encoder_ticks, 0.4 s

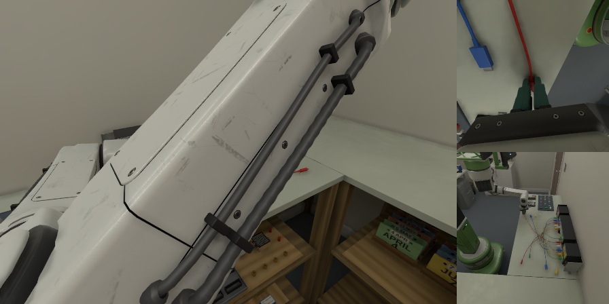R joints -112 59 109 110 -44 -91 -119, 549 281 18, -8 19 -98, -92 -39 0, 11. Torso joints 550. Base. Camera 167 245 419, 78 -44 -45, -51 -86 -3
772,2715,3289,3303,1550,1011,699,11,550,0,0,2048

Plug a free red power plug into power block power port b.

828,2748,3244,3338,1511,984,760,0,550,0,0,2048
